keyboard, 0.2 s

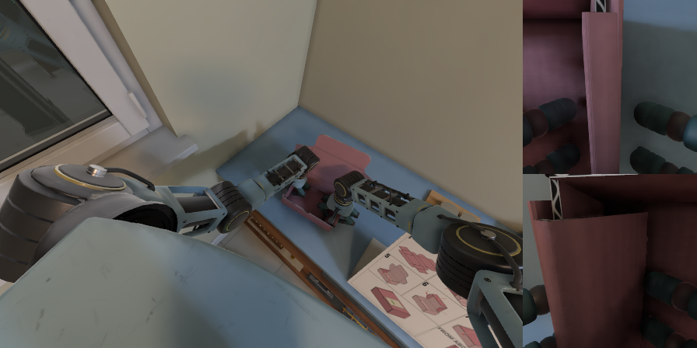R 280 726 261, 10 99 -7, -80 13 58, 35, tips 19 -22 109, 19 29 113, -19 29 113, -19 -23 109. L 115 726 384, -11 99 8, -80 -13 58, 35, tips 19 22 109, 19 -29 113, -19 -29 113, -19 22 109. Base. Head 30 58. Camera 735, 0 85 53, 100 0 0

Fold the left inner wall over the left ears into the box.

R> x2 index 0 -9 -3 middle 0 -4 -1 L> r2 x2 index 0 11 -4 middle 0 9 -3
